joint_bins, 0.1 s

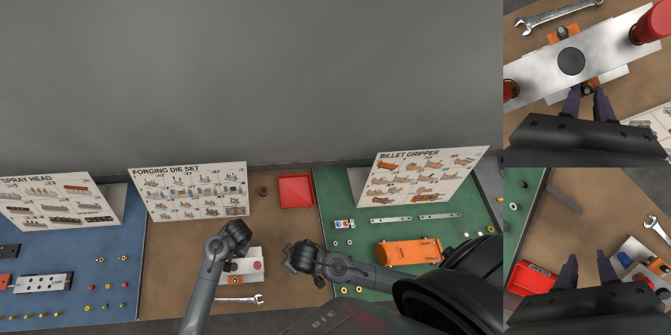R joints -33 30 -38 121 3 -78 23, 133 -148 147, 0 0 -100, -35 94 0, 37. L joints 0 2 -42 80 -38 -94 23, 251 26 91, -14 22 -97, 84 54 0, 26. Torso joints 768. Base. Head -29 69. Camera 209 -27 995, 32 -17 -93, -48 -88 0

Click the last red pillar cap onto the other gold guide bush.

128 128 128 128 128 128 128 99 125 128 132 136 128 126 128 88 128 128 128 128 128 128
